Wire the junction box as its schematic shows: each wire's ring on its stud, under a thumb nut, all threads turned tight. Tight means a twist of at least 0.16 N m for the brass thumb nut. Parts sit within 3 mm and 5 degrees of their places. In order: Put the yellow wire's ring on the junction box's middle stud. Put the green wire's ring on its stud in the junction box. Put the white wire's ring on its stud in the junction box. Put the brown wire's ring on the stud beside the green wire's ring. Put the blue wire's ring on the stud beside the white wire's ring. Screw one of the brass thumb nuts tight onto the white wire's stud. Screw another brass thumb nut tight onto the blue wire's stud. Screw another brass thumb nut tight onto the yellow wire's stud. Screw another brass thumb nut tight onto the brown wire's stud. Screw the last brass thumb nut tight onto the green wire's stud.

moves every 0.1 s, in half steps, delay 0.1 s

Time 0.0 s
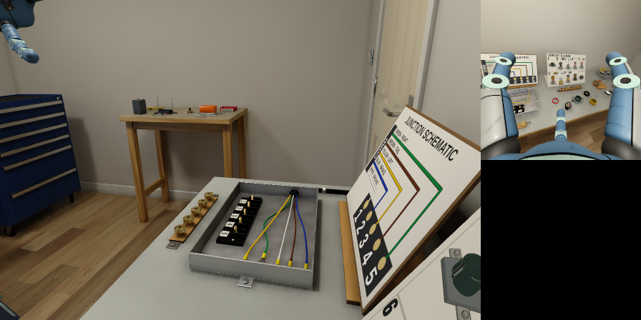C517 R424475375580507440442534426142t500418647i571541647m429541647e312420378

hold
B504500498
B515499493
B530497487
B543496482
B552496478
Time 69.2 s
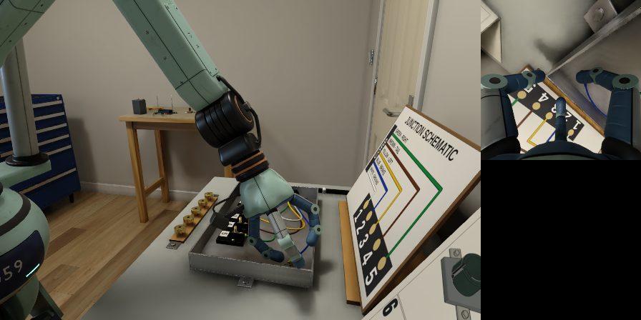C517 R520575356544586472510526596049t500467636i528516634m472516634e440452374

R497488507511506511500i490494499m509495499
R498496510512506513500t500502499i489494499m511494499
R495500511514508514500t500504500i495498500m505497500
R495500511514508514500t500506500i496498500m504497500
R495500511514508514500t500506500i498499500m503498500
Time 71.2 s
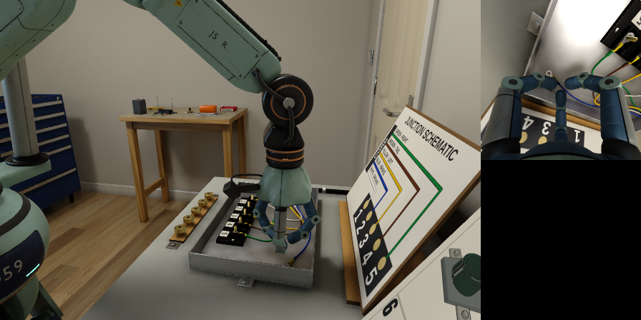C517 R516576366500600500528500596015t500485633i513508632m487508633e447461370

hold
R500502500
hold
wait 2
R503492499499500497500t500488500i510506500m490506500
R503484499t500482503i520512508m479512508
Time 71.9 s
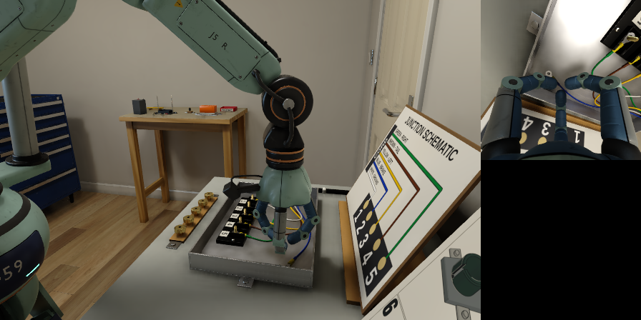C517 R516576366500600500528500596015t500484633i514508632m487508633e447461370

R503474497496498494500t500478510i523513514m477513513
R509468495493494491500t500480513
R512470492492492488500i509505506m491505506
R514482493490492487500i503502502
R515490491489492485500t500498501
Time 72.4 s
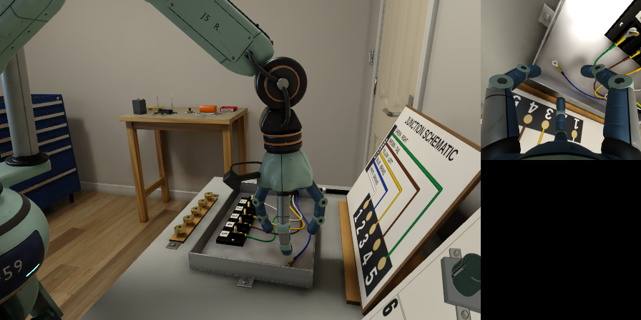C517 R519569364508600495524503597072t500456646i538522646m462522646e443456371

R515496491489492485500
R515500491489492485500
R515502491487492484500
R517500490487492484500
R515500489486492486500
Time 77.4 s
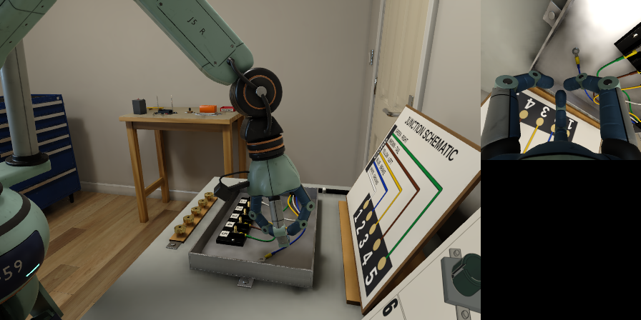C517 R517572365518598489517508598015t500481632i512507632m488507632e441453373

R495500507511506515500t500501499i499499499m502499499
R494502504511506515500t500502500i501500500m499500500
R497508503510506513500m499500500
R497516503508506512500
R497520503507504509500
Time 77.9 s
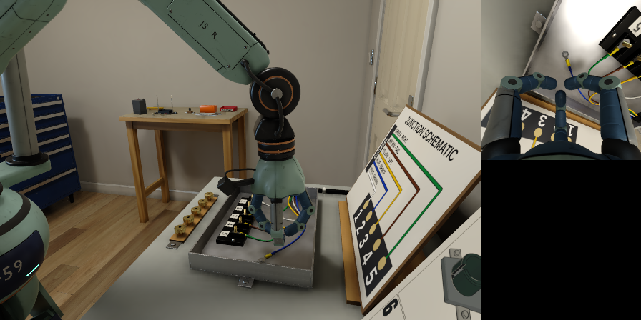C517 R515574367504600498522501597014t500485632i513507632m487507632e444457372

R499520502504502506500
R500516500
R500510500
R500506500
hold
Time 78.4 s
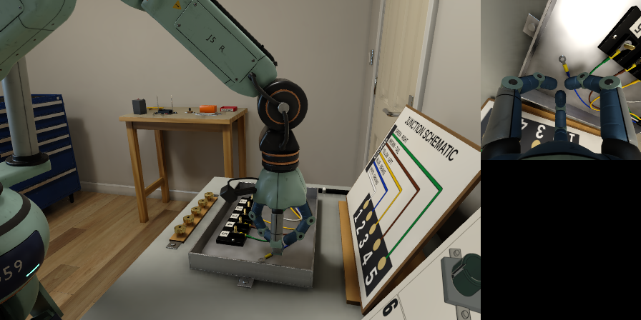C517 R515578367500600500524500597014t500485633i513508632m486507632e446461371

hold
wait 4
R496500500500504500500
R493502501500508500500
R490502504500514500500
R486504507500518500500
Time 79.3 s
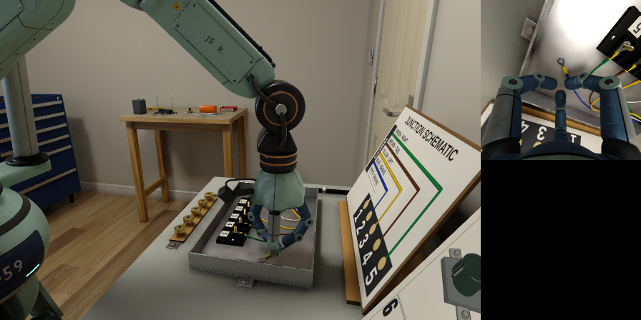C517 R514578367500600500528500596014t500485633i513508632m486507632e446461371

R487510506500514500500
R492514503500510500500
R496518500
R499520502
R500520500
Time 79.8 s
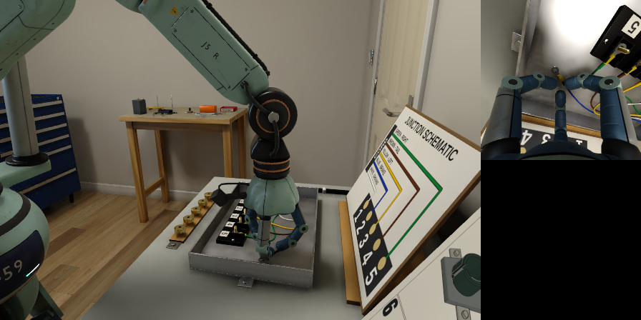C517 R511582368500600500537500593014t500485633i513508632m486507632e446460371

R500516500
R500512500
R500506500
R500502500
R500502500t500505500i496498500m504498500
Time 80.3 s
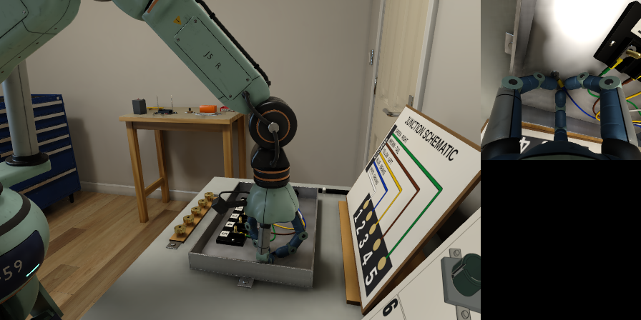C517 R511585369500600500537500593014t500485632i513507632m486507632e448463371

hold
Ri496498500m504498500
Rt500499500i501500500m504498500
Ri501500500m504498500
Rm505498500
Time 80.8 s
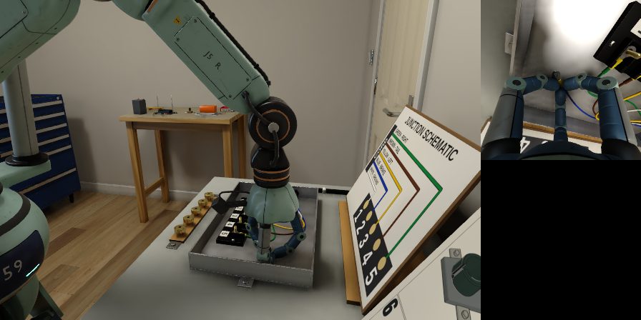C517 R511585369500600500537500593007t500489632i511506632m491505633e448463371

Rm505498500
Ri499500500m501500500
Rt500503499i496498498m503499498
Rt500503498i495498497m503499496
Rt500503498m504499497
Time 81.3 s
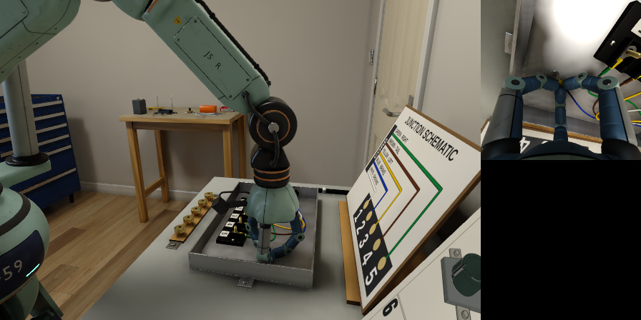C517 R511585369500600500537500593005t500489632i511506632m494503632e448463371

Rt500503499
Ri495498498
Rt500502499
hold
hold
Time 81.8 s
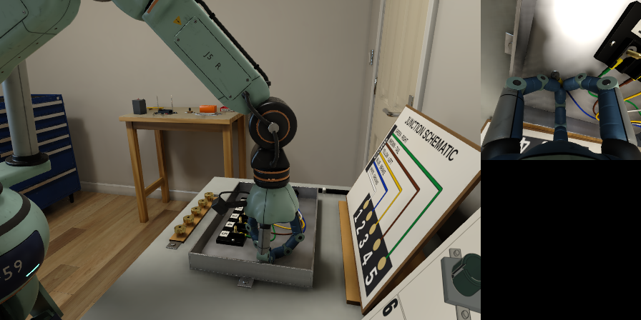C517 R511585368500600500537500593003t500490632i511506632m494503632e448463371

R500498500
R500496500
R500490500
R500482500
R500476500
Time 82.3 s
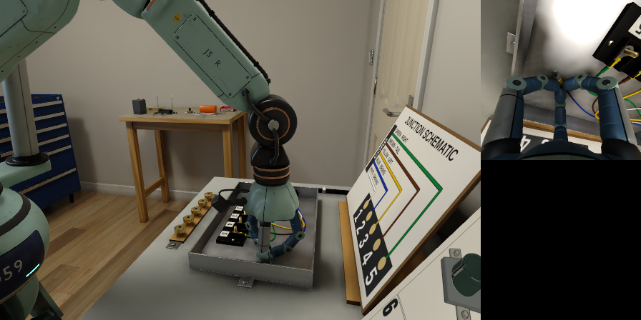C517 R511583368500600500537500593003t500490632i511506632m494502632e447462371

R499474502500502500500
R501472509500508500500
R501472520500516500500
R499476540500530500500
R498482558502544501500
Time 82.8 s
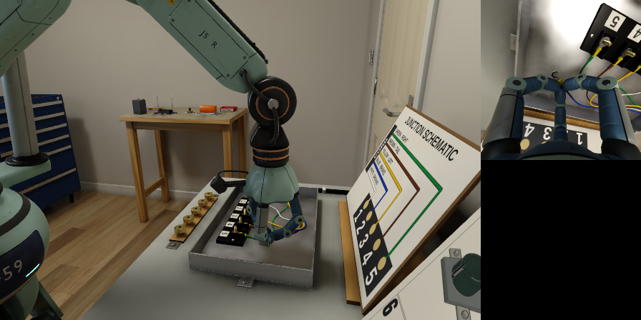C517 R511576372500600500546500589003t500490632i511506632m494502632e444458373

R501486578502558501500
R502492591500566500500
R501496598500568500500
R500500597502566501500
R495502587502552501500
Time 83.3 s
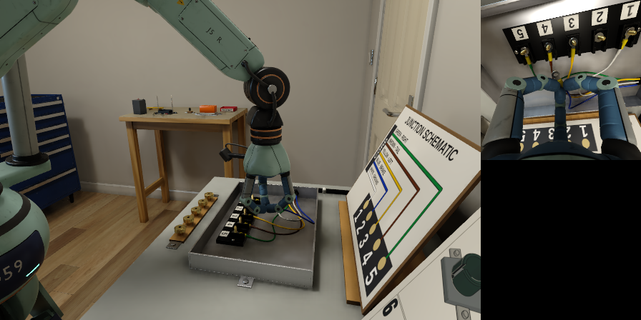C517 R511573394500600499586500551003t500490632i511506632m494502632e444457383

R491502570502538501500
R486502550502522501500
R485504531500510500500
R490504515
R495504507
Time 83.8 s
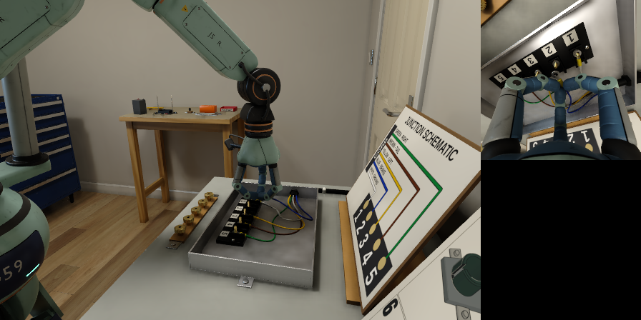C517 R508574409500600499596500528003t500490632i511506632m494502632e443457391

hold
hold
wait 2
R500502500
hold
hold
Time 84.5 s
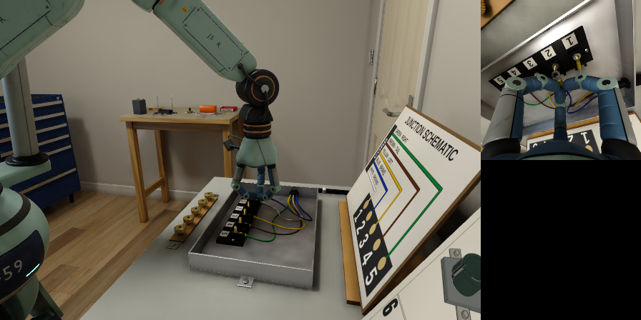C517 R508575409500600500596500528003t500490632i511506632m494502632e443457391

hold
R498500499
R499502497
R499506497
R500508500
R500510500
R500510500
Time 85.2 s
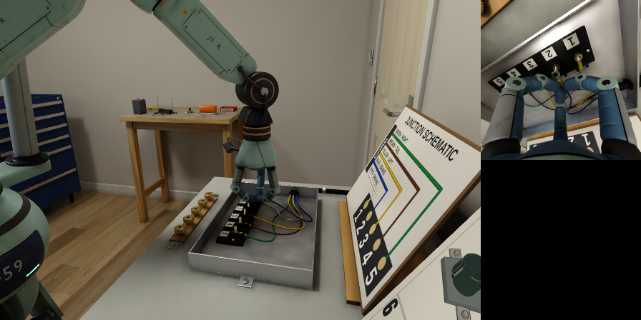C517 R508576409500600500596500528003t500490632i511506632m494502632e443458391

R500512500
R500510500
R500508500
R500506500
R500506500
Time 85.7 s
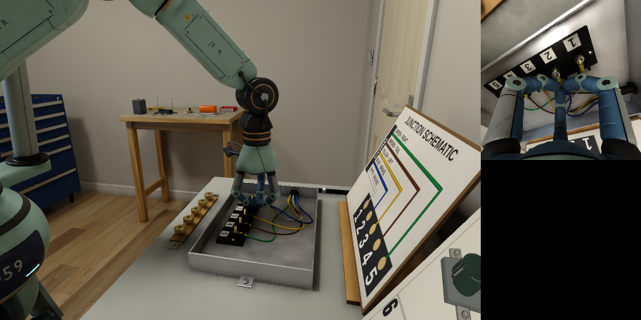C517 R508579409500600500596500528003t500490631i510507632m494502632e444459392

R500506500
hold
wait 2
Ri497497498m503500498
Rt500499500i499499499m499502499
Rt500496501i501500500m495504500
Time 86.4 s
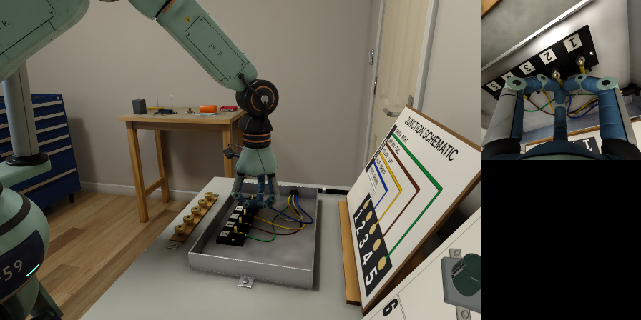C517 R508580409500600500596500528003t500490631i510507632m494502632e445460392

Rt500495502i502501501m494505501
Rt500496501i502501501m495505501
hold
Ri501500500m499501500
hold
